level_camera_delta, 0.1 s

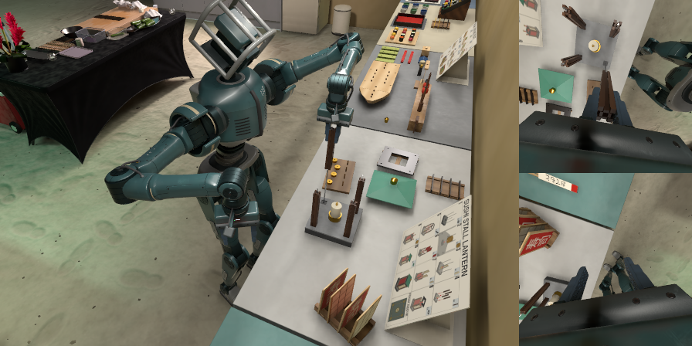R -83 762 593, 0 100 1, -99 0 -10, 66. L 229 724 993, 0 100 1, -91 0 42, 22. Base. Camera 1086, -2 66 75, 100 4 0

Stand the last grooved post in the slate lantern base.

L500512500500500500478
